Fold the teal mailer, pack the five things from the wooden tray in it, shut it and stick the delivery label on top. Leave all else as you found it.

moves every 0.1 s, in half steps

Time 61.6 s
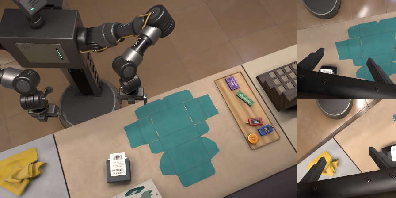C566 R391780343500600500600500499110e333701366 L484789367500600500600500499110e513701420

hold
R500496500 L500496500
R500488500e500488500 L500486500e500488500
R498474501e500474500 L500474500e500474500
R498460501e500460500 L498462501e500460500
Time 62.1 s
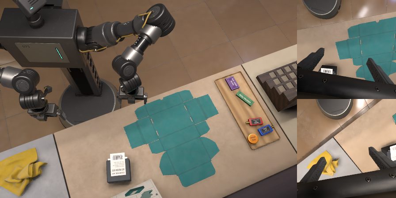C566 R391778343500600500600500499110e333699367 L484786367500600500600500499110e513699420

R498450501e500454503 L498452501e498454501
R500444500e501450504 L498444501e498450504
R500448500e501452502 L500446500e498452501
R500452500e501452502 L500450500e498452501
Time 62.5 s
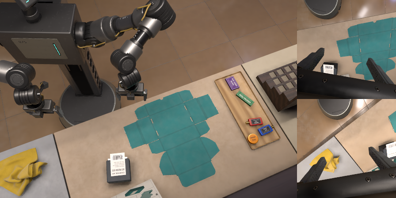C566 R391767343500600500600500499110e333689367 L484776368500600500600500499110e513689420

R500454500e500454500 L500454500e500454500
R500454500e500454500 L500454500e500454500
R500454500e500454500 L498454501e500454500
R500454500e500454500 L498454501e500454500
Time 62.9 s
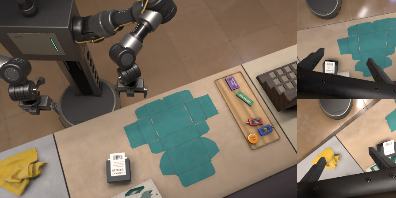C566 R391758343500600500600500499110e333680367 L484767367500600500600500499110e513680420

R498456501e500456500 L498456501e500456497
R498456501e499456498 L500456500e500456497
R500456500e499456498 L500456500e500456497
R500454500e500454500 L499454498e500454500
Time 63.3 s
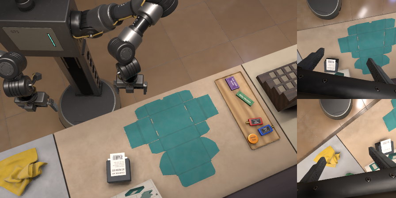C566 R391749343500600500600500499110e333671367 L484758368500600500600500499110e513671420

R500456500e500456500 L499456498e500456500
R498456501e500456500 L500456500e500456500
R500462500e500460497 L500462500e503458498
R500474500e498468494 L498474501e503468495
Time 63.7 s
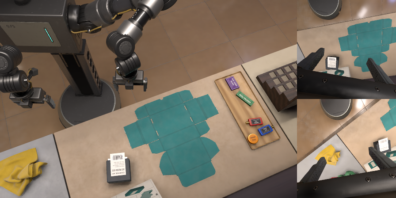C566 R391741343500600500600500499110e333662367 L484749367500600500600500499110e513662420

L498488501
hold
hold
hold
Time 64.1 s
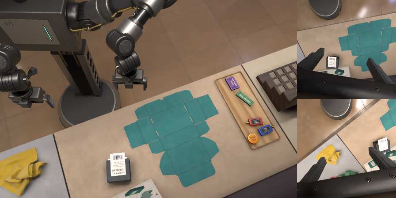C566 R391739343500600500600500499110e333660366 L484748367500600500600500499110e513660420

hold
hold
R498498501 L500498500 B500500496
B500500489
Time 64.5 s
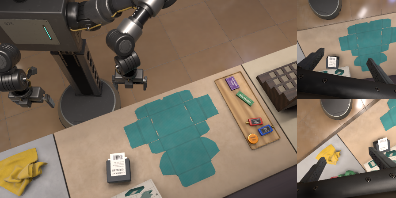C566 R391739343500600500600500498110e332660367 L484748367500600500600500499110e513660419

B500500481
B500500473
R496500498 L496498498 B500500464
B500500456
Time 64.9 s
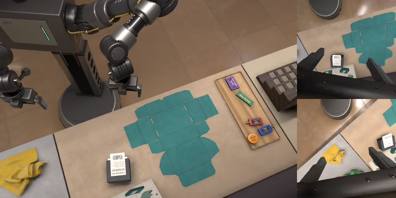C566 R382739342500600500600500491110e325660370 L476748359500600500600500491110e510660408

R494500500 L496498498 B500500450
L496500499 B500500444
B500500437
B500500432
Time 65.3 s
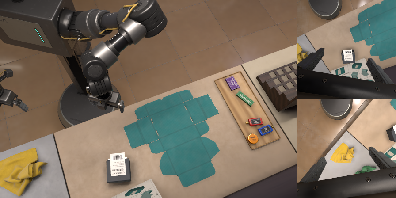C566 R362739342500600500597500474110e311660379 L458748343500600500597500474110e500660386

B500500428
L497498501 B500500424
B500500421
B500500419
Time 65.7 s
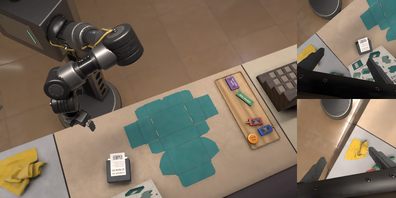C566 R336739348500600500588500453110e295660396 L430748326500600500588500453110e480660359

B500500419
B500500419
R499498502 B500500418
B500500418
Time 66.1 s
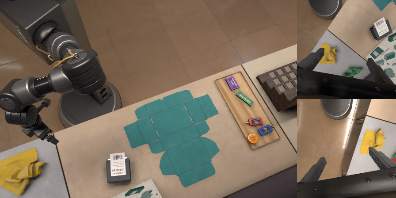C566 R311739360500600500574500432110e283660417 L396748316500600500574500432110e453660335

B500500421
B500500424
B500500430
B500500434
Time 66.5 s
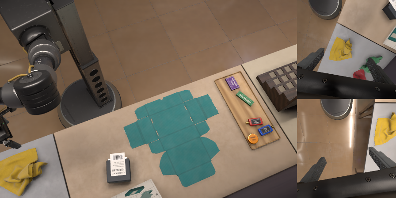C566 R290739377500600500556500417110e276660438 L363748315500600500556500417110e423660321

B500500438
B500500445
R502500500 B500500452
L502500500 B500500458
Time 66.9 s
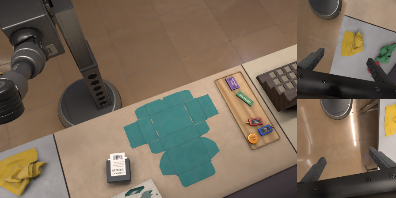C566 R278739393500600500541500409110e275660455 L339748319500600500541500409110e399660314

B500500466
L504500499 B500500474
B500500482
R503500497 L504500499 B500500490
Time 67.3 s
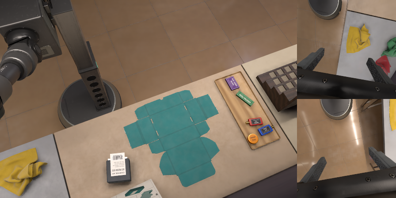C566 R273739401500600500533500406110e275660464 L328748322500600500533500406110e387660312

B498500498
B492500501
B483500501
B475500500
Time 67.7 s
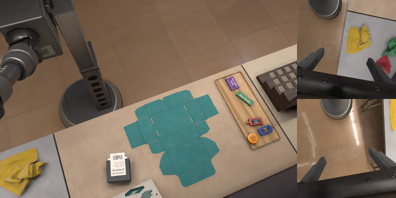C566 R275740402500600500533500406110e279660465 L330748323500600500533500406110e390660313

B466500500
B458500500
B451500500
B446500500
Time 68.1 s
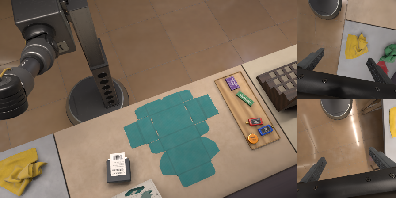C566 R293739408500600500533500406110e295660471 L347748329500600500533500406110e407660319

B440500501
B436500501
B432500500
B430500500
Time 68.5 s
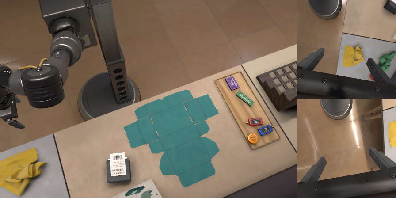C566 R319739417500600500533500406110e321660480 L373748338500600500533500406110e433660328

B430500500
B430500500
L500500500 B433500500
B435500500
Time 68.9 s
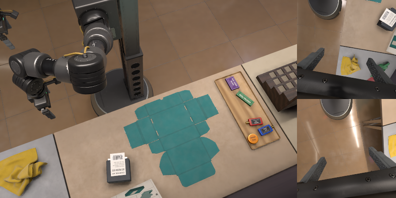C566 R348739427500600500533500406110e350660490 L403748348500600500533500406110e462660338

B438500500
B444500500
B450500500
B456500500
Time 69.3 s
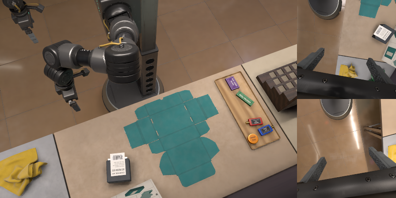C566 R372739436500600500533500406110e373660498 L427748357500600500533500406110e485660347

B464500500
R493502498 B471500500
B480500500
B489500500
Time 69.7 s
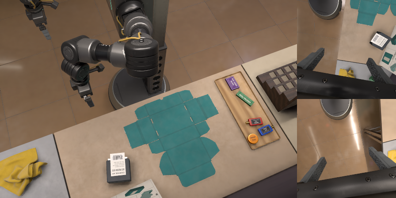C566 R384739440500600500533500406110e386660502 L439748361500600500533500406110e498660351

B497500502
B500500506
B501500512
B500500518
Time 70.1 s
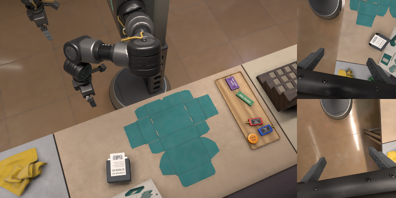C566 R385739438500600500535500406110e386660501 L441748360500600500535500406110e501660352

B500500525
L509498502 B500500532
B500500538
R501500498 B500500543
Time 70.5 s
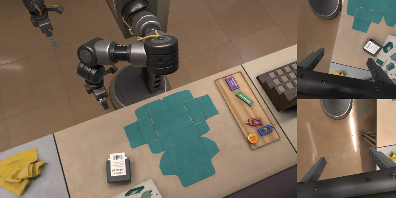C566 R392739430500600500543500410110e386660492 L455748357500600500543500410110e514660354

B500500549
B500500554
L502500500 B500500560
B500500564
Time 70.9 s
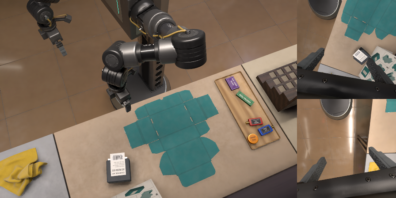C566 R403739415500600500557500418110e388660476 L477748354500600500557500418110e537660360

B500500568
L502498502 B500500572
R500500500 B500500575
B500500578
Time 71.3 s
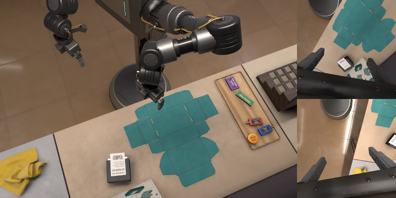C566 R423739399500600500574500432110e395660455 L508748356500600500574500432110e565660375

B500500580
B500500583
B500500584
B500500585
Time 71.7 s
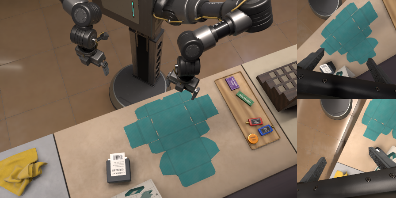C566 R448739387500600500588500453110e408660434 L542748366500600500588500453110e592660398

B500500586
B500500585
B500500584
B500500581
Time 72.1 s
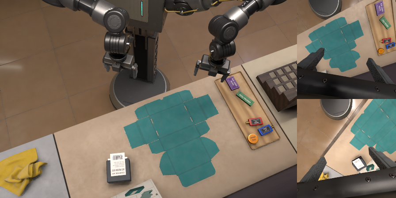C566 R477739381500600500597500477110e426660417 L573748384500600500597500477110e613660429

L499500502 B500500581
B500500578
B500500575
B500500572
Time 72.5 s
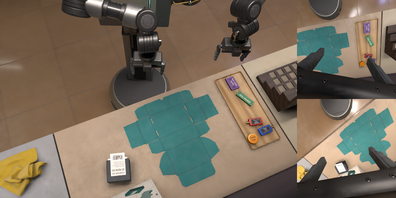C566 R505739383500600500600500501110e446660405 L597748409500600500600500501110e626661462

B500500567
L497498499 B500500564
B500500559
B500500555
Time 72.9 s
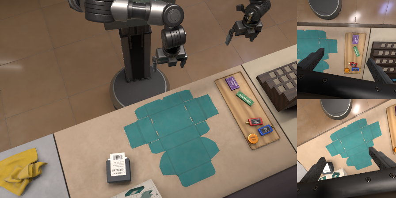C566 R527739389500600500598500520110e465660399 L612748433500600500598500520110e629661490

B500500549
R497500499 B500500543
B500500537
B500500531
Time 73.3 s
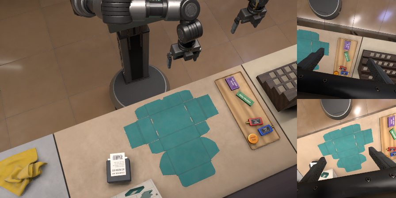C566 R540739395500600500594500533110e478660397 L619748450500600500594500533110e629661509

L497500497 B500500525
R497500499 B500500519
B500500512
R498500499 L499498496 B500500505
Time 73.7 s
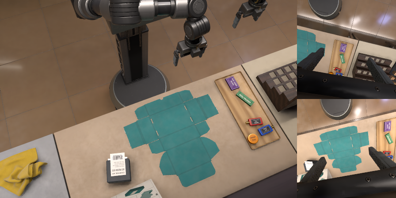C566 R546739399500600500592500539110e483660397 L621748458500600500592500539110e627660518

hold
hold
L498500501
hold
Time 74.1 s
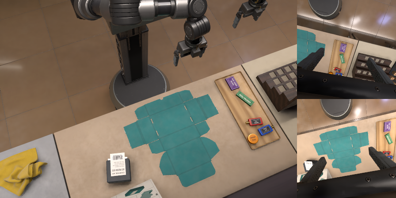C566 R546739399500600500592500539110e484660397 L621748458500600500592500539110e627660518

hold
hold
hold
R498500499
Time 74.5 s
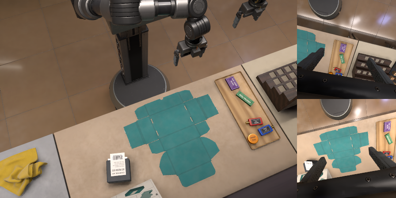C566 R546739399500600500592500539110e483660397 L621748458500600500592500539110e627660518

hold
hold
hold
E487503
E461510
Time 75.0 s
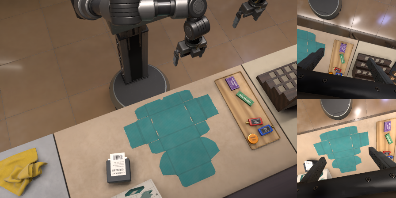C566 R546739399500600500592500539110e483660397 L621748458500600500592500539110e627660518

E426518
E394526
E373530
E367532
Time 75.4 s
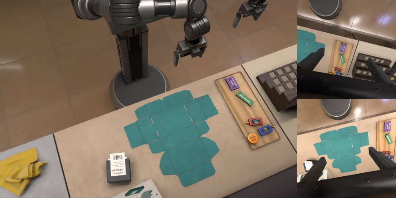C566 R546739399500600500592500539110e483660397 L621748458500600500592500539110e627660518

E375530
E399525
E433517
hold
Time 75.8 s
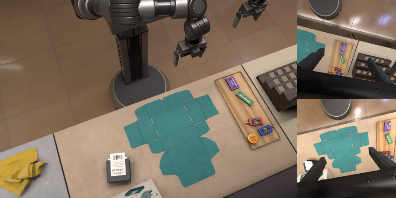C566 R546739399500600500592500539110e483660397 L621748458500600500592500539110e627660518

hold
hold
hold
hold
hold
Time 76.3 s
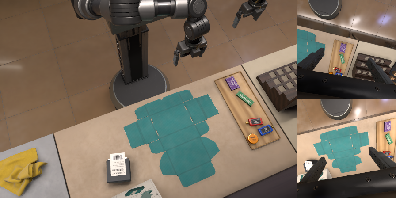C566 R546739399500600500592500539110e483660397 L621748458500600500592500539110e627660518

R488524482498522499490e488504487 L506524507485506515488e517542553
R478548465496544498500e479506476 L513548512467512532500e540606603
R471564456497558497480e475520462 L512566507457520543478
R470572451497568497500e472538447 L498582480452532543500
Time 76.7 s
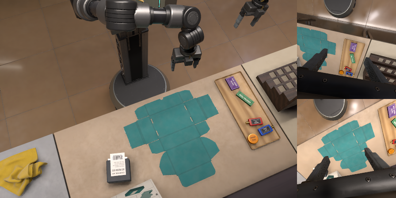C566 R542749392501600498599499510090e480662392 L623757459478595479592527527089e634678534

R463582442497574497490 L476594447452540539485
R464578440497568497500 L462582428458540528500e533650492
R464566444498558495500 L458562424467534517500e526658468
R466558451498554495490 L456550428469532511492e519668449
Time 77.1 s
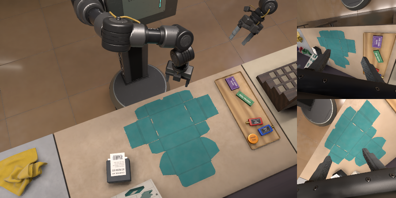C566 R535763381502600496594496465073e475672381 L616773446453581464588547492073e641712535

R465564453498562495500 L446552420468538509500e510654422
R463578448496572494490 L438558410465546505493e505616403
R460588438496580494500 L429558393465552501500e502586384
R457594431497582492490 L423556387466554495492e497566376
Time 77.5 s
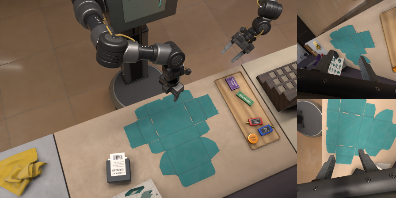C566 R528779370503600492565492424053e470684372 L604784427439570464577543454058e643738517

R455592430497582490500 L417550386467554486500e491546369
R452590433498582488490 L415550392465556481492e483534363
R455588436498582488500 L420552396463560474500e476518358
R458588439498580488490 L426556401463564468491e465510354
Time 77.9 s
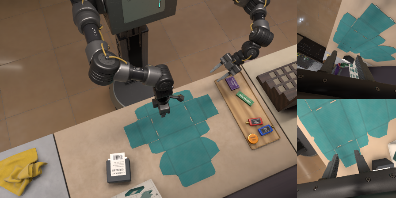C566 R519797356505599489513489401033e462700365 L588795405436571473554518418042e640746488

R459588438498580488500 L437560405464566461500e460494356
R458590433499580487490 L446564409465568458492e450486363
R456590432499582487500 L461566415465568453500
R456588434499580487490 L474564422466566451492
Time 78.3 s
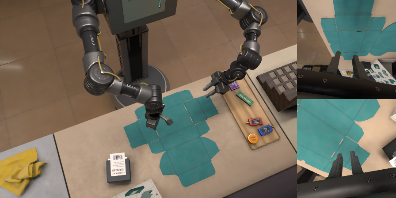C566 R511816343506599486457490410013e455716362 L578807387448584483511486402025e631744461

R457588437500580485500 L489564431468568450500
R459588438498580484490 L504564437471568449492
R461588437498580484500 L517564442474568448500
R462584439500576485500 L526566446474568446494
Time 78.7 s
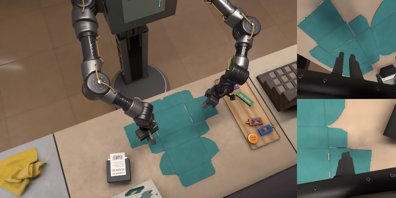C566 R503834330507598482415497447000e449732362 L579820374472595485457474414010e618741442

R474556457501552487500 L535568452479568446500
R490522483499522493500 L543570459483570447491
R501500498 L550572468489570448500
L554570479493568449500
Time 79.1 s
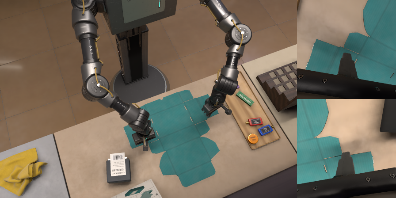C566 R500839326508598481408500461000e447739363 L588834366500598483415491448000e607741432

L538548487495546464500
L519524497
L504508502
hold
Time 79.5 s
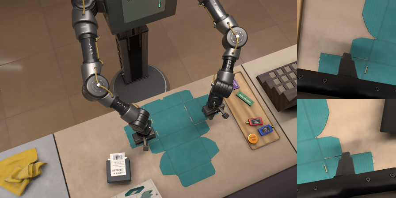C566 R500839326509598481408500461000e447739363 L592838364508598481408500461000e603742429

hold
hold
hold
L499502502
R500500500
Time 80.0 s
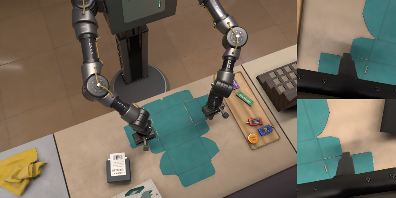C566 R500839326509598481408500461000e447739363 L592839365508598481408500461000e603742430

hold
L499500502
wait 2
R503532499 L502530501
R505560498 L503560499
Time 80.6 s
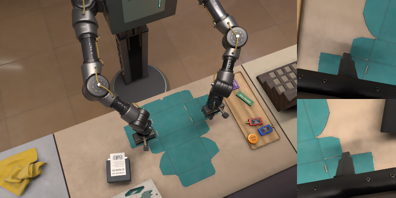C566 R500840326509598481408501461000e448740363 L592840365508598481408500461000e603743430

R504564500 L503564499
R503546497 L501546498
R500530500 L500528500
R497520501 L499520502
